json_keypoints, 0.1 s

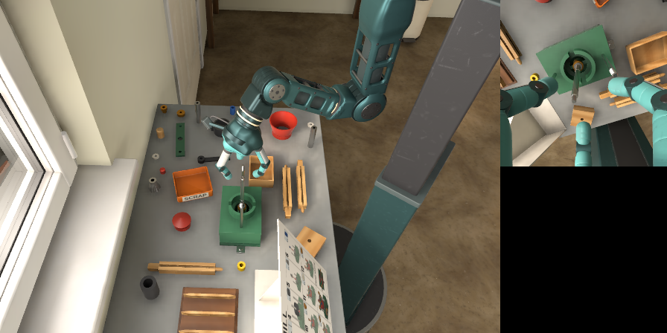R 229 239 240, 1 0 -100, -29 -96 0, 62, tips 0 -40 153, 34 19 152, -34 19 153. Base. Camera -158 759 1042, 36 -52 -78, -80 -60 3
{"arm": {"points": [228.4, 239.0, 360.1, 241.2, 278.3, 240.3, 217.7, 199.9, 240.0], "thumb": [0.0, -39.8, 152.6], "index": [33.8, 19.5, 152.4], "middle": [-33.7, 19.5, 152.8]}, "base": [0.0, 0.0, 0.000]}

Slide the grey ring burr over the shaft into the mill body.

{"arm": {"points": [266.3, 204.7, 349.8, 279.8, 251.3, 230.0, 254.9, 158.3, 229.7], "thumb": [0.0, -46.7, 152.5], "index": [40.5, 23.3, 152.2], "middle": [-40.5, 23.3, 152.6]}}
